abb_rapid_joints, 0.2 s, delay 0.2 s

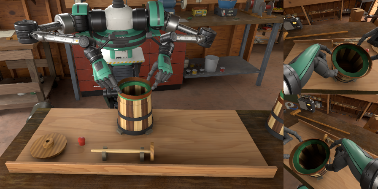R joints 98 51 -94 119 65 -52 84, 489 -31 992, -9 47 -88, 100 5 -7, 37, tips 11 10 124, 22 86 126, 6 37 69, -9 34 64, -20 35 59. L joints 53 65 -48 132 53 -65 83, 465 123 987, 4 -51 -86, -98 -17 5, 38, tips 16 -9 123, 20 -87 125, 5 -37 68, -10 -35 64, -20 -35 58. Torso joints 255. Base. Camera 1305 -15 1440, -85 9 -52, 11 99 -1
T_ROB_R: MoveAbsJ [98.4,51.5,-93.9,118.5,65.4,-52.0,83.7], vmax, fine, tool0;
T_ROB_R: g_MoveTo 36.6;
T_ROB_R: Set_thumb [11.1,10.1,124.1];
T_ROB_R: Set_index [21.6,85.8,125.6];
T_ROB_R: Set_middle [5.7,37.4,68.9];
T_ROB_R: Set_ring [-9.3,34.5,63.8];
T_ROB_R: Set_little [-20.1,35.0,58.7];
T_ROB_L: MoveAbsJ [53.3,65.1,-48.3,131.7,53.3,-65.4,83.0], vmax, fine, tool0;
T_ROB_L: g_MoveTo 38.5;
T_ROB_L: Set_thumb [16.4,-8.6,123.2];
T_ROB_L: Set_index [20.0,-86.8,125.1];
T_ROB_L: Set_middle [5.4,-37.4,68.4];
T_ROB_L: Set_ring [-9.7,-35.0,64.2];
T_ROB_L: Set_little [-20.1,-35.2,58.4];
Set_torso [255.2];
Set_base [0.0,0.0,0.0];

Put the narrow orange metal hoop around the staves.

T_ROB_R: MoveAbsJ [97.4,51.4,-94.2,120.3,60.3,-51.0,87.0], vmax, fine, tool0;
T_ROB_R: g_MoveTo 21.7;
T_ROB_R: Set_thumb [23.8,19.7,124.0];
T_ROB_R: Set_index [23.1,78.7,125.5];
T_ROB_R: Set_middle [5.7,37.5,69.3];
T_ROB_R: Set_ring [-9.7,34.1,63.3];
T_ROB_R: Set_little [-19.4,34.7,59.3];
T_ROB_L: MoveAbsJ [51.9,65.2,-48.8,133.0,50.0,-63.2,84.1], vmax, fine, tool0;
T_ROB_L: g_MoveTo 23.6;
T_ROB_L: Set_thumb [25.4,-15.0,122.9];
T_ROB_L: Set_index [22.9,-77.1,125.1];
T_ROB_L: Set_middle [5.4,-37.5,68.4];
T_ROB_L: Set_ring [-9.9,-34.9,63.5];
T_ROB_L: Set_little [-19.2,-35.3,59.0];
